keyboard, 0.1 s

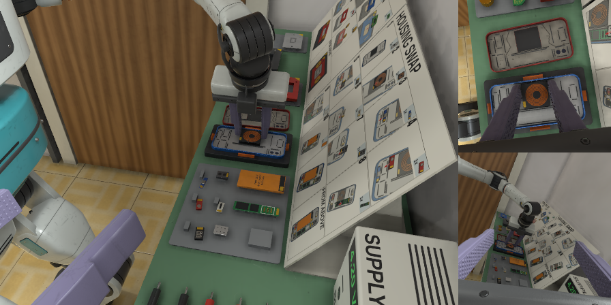R -128 230 179, 43 7 90, 87 -29 -40, 128. L 49 499 622, 7 94 33, 98 0 -20, 43. Camera 533, 0 67 74, 100 0 0

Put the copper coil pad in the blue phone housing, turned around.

L> f1 x3
